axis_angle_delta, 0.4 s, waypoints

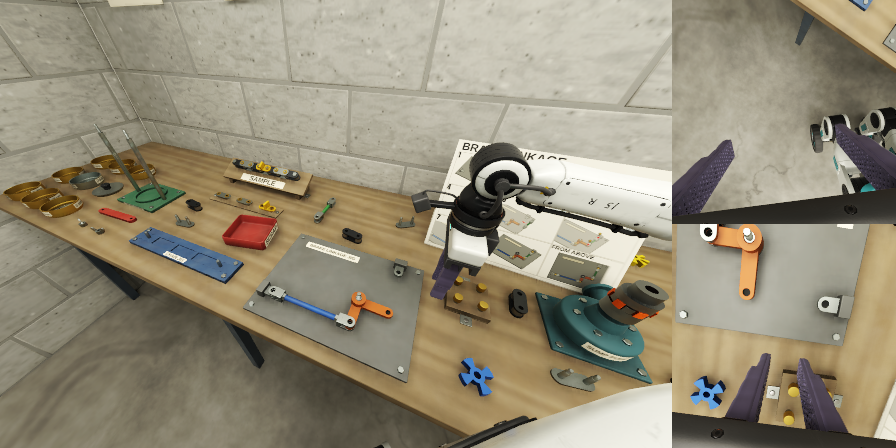R 350 -311 863, 0 0 -100, 76 -64 0, 34. L 340 380 1057, 0 0 -100, 0 -100 0, 128. Base. Camera 151 -25 1262, 73 -22 -65, -29 -96 0

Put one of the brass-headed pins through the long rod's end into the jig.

right position: -1.5 -5.5 -0.8; rotation: -0.84 0.54 -0.07 0.5
left position: 0.0 0.0 0.0; rotation: 0.98 -0.21 0.00 0.1
base: 0.0 0.0 0.0
